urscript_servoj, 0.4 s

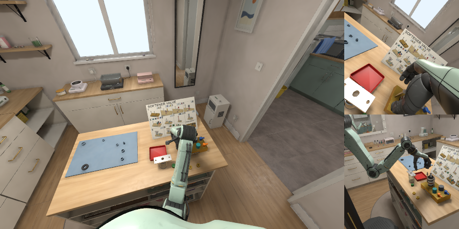R joints 47 15 118 16 -100 -21, 466 -321 182, 0 0 -100, 95 -31 0, 66, tips 19 13 149, 27 99 151, 5 99 150, -16 99 145. Torso joints 718. Camera 67 -45 860, 63 -40 -67, -54 -84 -1
servoj([0.8124, 0.2552, 2.0558, 0.2876, -1.7384, -0.3696])
rq_move(108)
set_thumb([0.019, 0.013, 0.149])
set_index([0.027, 0.099, 0.151])
set_middle([0.005, 0.099, 0.150])
set_ring([-0.016, 0.099, 0.145])
set_torso([0.718])

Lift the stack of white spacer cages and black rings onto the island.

servoj([0.9162, 0.3905, 1.8455, 0.3368, -1.6868, -0.4711])
set_thumb([0.019, 0.014, 0.149])
